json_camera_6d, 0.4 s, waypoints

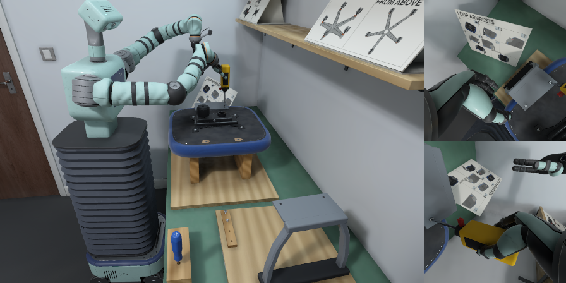R 66 -334 1319, 72 56 41, -13 -47 87, 36, tips 20 13 106, 19 62 107, 4 62 107. L -72 -409 1393, 8 97 -24, 9 -24 -97, 52, tips 12 -7 104, 18 -72 105, 3 -71 105. Base. Camera 767, 0 -88 -48
{"right": {"position": [0.066, -0.334, 1.319], "rotation": [-0.677, 0.687, 0.263, -0.135, -0.467, 0.874], "gripper": 0.036, "thumb": [0.020, 0.013, 0.106], "index": [0.019, 0.062, 0.107], "middle": [0.004, 0.062, 0.107]}, "left": {"position": [-0.072, -0.409, 1.393], "rotation": [0.993, -0.056, 0.104, 0.087, -0.243, -0.966], "gripper": 0.052, "thumb": [0.012, -0.007, 0.104], "index": [0.018, -0.072, 0.105], "middle": [0.003, -0.071, 0.105]}, "base": [0.000, 0.000, 0.000]}

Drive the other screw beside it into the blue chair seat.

{"right": {"position": [0.064, -0.332, 1.321], "rotation": [-0.670, 0.708, 0.225, -0.212, -0.472, 0.856], "gripper": 0.021, "thumb": [0.025, 0.038, 0.101], "index": [0.017, 0.051, 0.105], "middle": [0.003, 0.052, 0.105]}, "left": {"position": [-0.073, -0.409, 1.393], "rotation": [0.993, -0.057, 0.103, 0.087, -0.242, -0.966], "gripper": 0.052, "thumb": [0.012, -0.007, 0.104], "index": [0.018, -0.072, 0.105], "middle": [0.003, -0.071, 0.105]}, "base": [0.000, 0.000, 0.000]}
